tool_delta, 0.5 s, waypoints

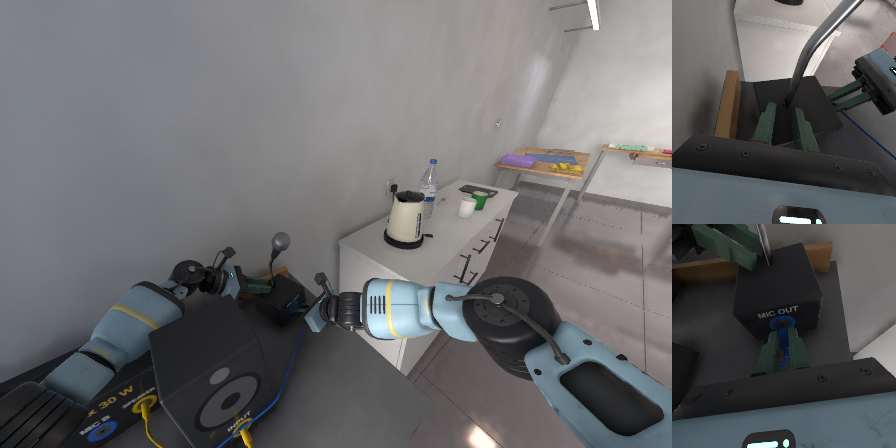R -104 538 465, -69 55 47, 55 -1 83, 13. L -219 490 515, 73 53 43, 51 1 -86, 24. Base. Camera 1364, 0 47 88, 100 0 0

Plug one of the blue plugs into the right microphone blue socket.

R511503521500501500487 L475500513499494500500 B500500500
